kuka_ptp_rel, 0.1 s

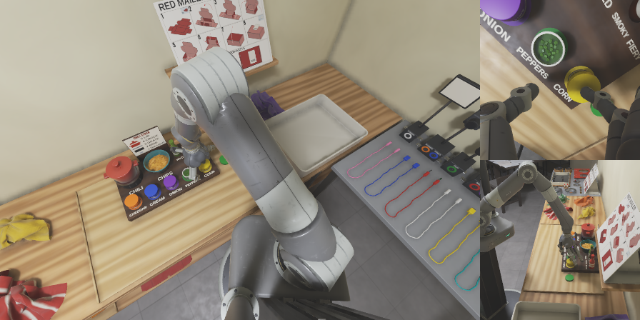R joints -47 45 -3 107 -4 33 43, 438 363 97, 1 0 -100, 98 -19 1, 67, tips 0 -46 176, 30 123 159, 0 44 178, -30 124 157. Torso joints 869. Base. Camera 7 159 922, 51 2 -86, 4 -100 0

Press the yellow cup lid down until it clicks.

PTP_REL {A1 0.02, A2 0.36, A3 0.04, A4 -0.14, A5 0.08, A6 -0.23, A7 0.07}
GRIP(68.6)
